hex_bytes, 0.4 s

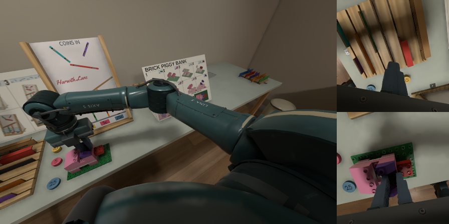R -315 393 223, 0 100 -1, 88 0 47, 14. L -626 320 175, -2 100 0, 1 0 100, 0. Base. Head -30 43. Camera 483, 0 68 73, 100 0 0

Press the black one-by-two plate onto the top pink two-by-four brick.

80C8024558088068007DE8008008008008008008B5800800800800800
